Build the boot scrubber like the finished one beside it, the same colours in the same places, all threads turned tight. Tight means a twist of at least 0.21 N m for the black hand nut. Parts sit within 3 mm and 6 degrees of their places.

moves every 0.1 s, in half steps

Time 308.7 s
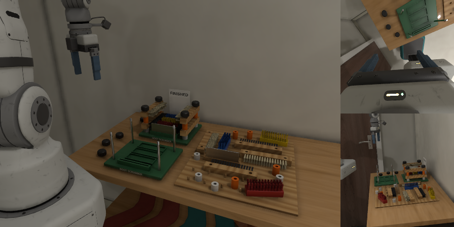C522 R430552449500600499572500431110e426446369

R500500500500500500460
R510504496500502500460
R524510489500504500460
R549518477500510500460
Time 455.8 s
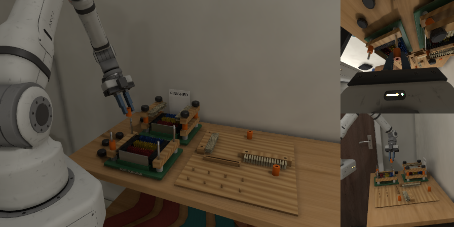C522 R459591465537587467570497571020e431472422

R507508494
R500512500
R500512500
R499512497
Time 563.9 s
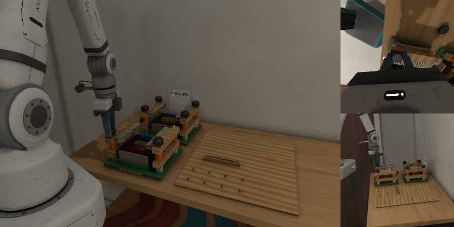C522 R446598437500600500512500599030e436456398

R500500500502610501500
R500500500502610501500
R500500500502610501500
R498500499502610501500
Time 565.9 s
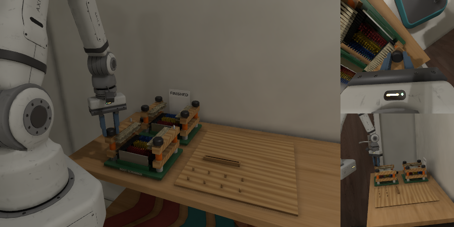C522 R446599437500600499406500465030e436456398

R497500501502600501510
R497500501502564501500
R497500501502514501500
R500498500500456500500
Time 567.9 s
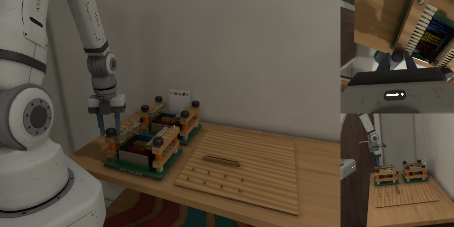C522 R446599437500600500599500515040e436456398

R500500500499392497500
R500500500499390497500
R500500500500390500500
R500500500500392500500
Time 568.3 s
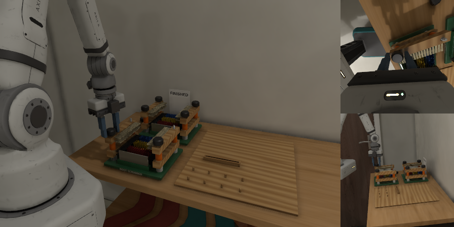C522 R446599437500600500557500582040e436456398

R500498500500392500500
R498498499500390500500
R500500500501390498500
R500500500501392498500
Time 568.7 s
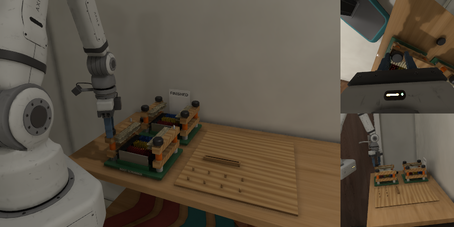C522 R446599437500600500478500598040e436456398

R500500500500392500500
R500500500500392500500
R501500498500398500460
R500500500500434500500
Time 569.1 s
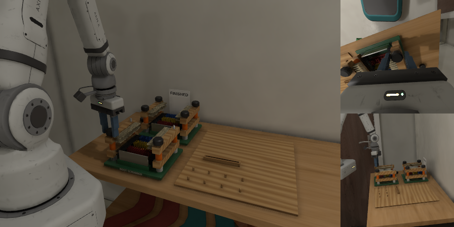C522 R446599437500600500421500561040e436456398

R500500500500476500500
hold
R497500501500500500500
hold
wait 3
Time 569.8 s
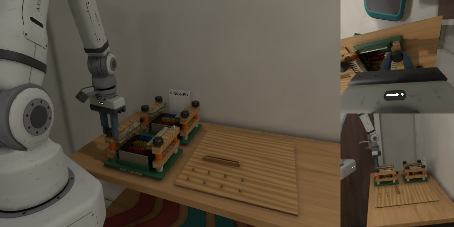C522 R446599437500600500414500552031e437456398

R497500501500546500500
R497500501500592500500
R498500499500608500500
R500500500500610500500
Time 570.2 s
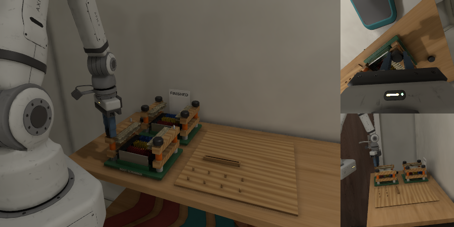C522 R446599437500600500444500583031e436456398

R498500499500610500500
R498500499500610500500
R498500499500608500500
R498500499502608501500
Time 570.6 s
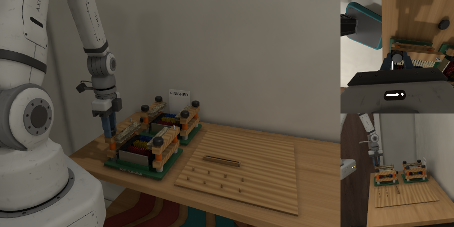C522 R446599437500600500531500595031e436456398

R498500499502608501500
R498500499502608501500
R498500499502608501500
R498500499502608501500
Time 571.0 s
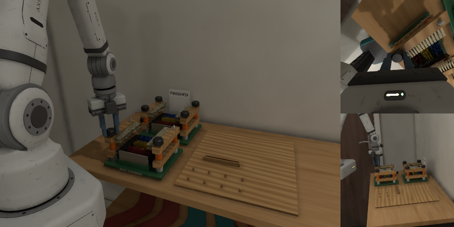C522 R446599437500600500590500543031e436456398

R498498499502608501500
R498498499501608503500
R498498499501608503500
R498498499499608502500
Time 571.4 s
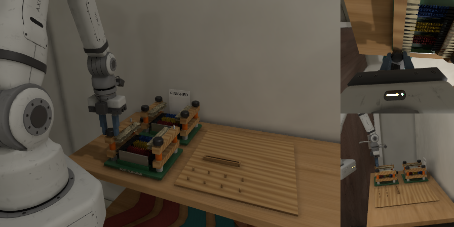C522 R446599437500600500593500464031e436456398

R498500499499610502500
R498500499501610503500
R498498499502608501500
R498498499502608501500
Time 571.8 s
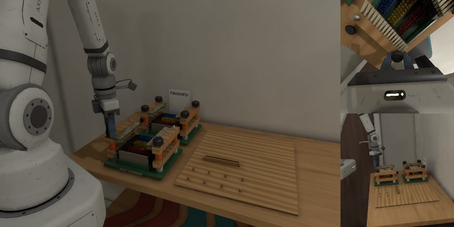C522 R446599437501600500538499407031e436456398

R498498499502608501500
R498498499501608503500
R498500499501610503500
R500500500502604501500
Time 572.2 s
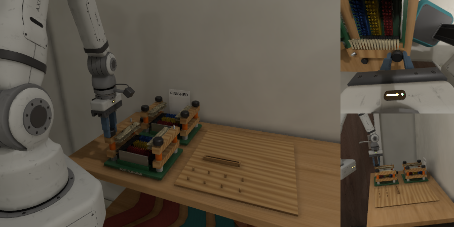C522 R446599437500600500469499405031e437456398

R500500500500566500500
R500500500500526500500
hold
hold
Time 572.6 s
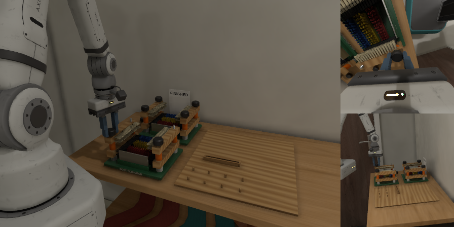C522 R446599437500600500436500423030e437456398

R501498498500502500510
R501496498
hold
hold
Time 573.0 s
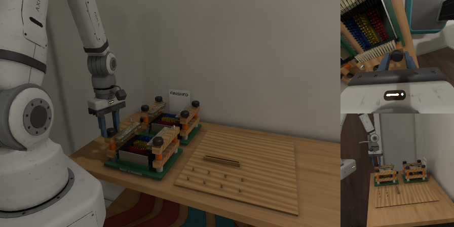C522 R446598437500600500435500424040e436456398

hold
hold
hold
R500478500
R499458502500498500508
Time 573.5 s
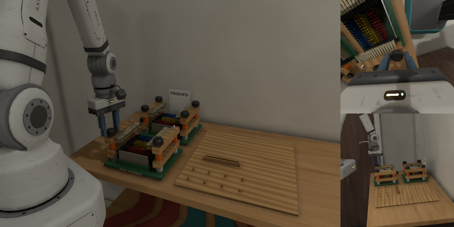C522 R446597437500600500435500424040e436455396

R497450512500490500500
R496454529500478500500
R496472561500462500500
R494494591500448500500
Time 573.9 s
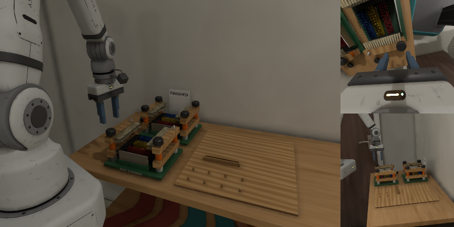C522 R445587444500600500448500414048e434453391

R491516607498440499500
R490532611500436500500
R492546605502434501500
R493558599503434499500
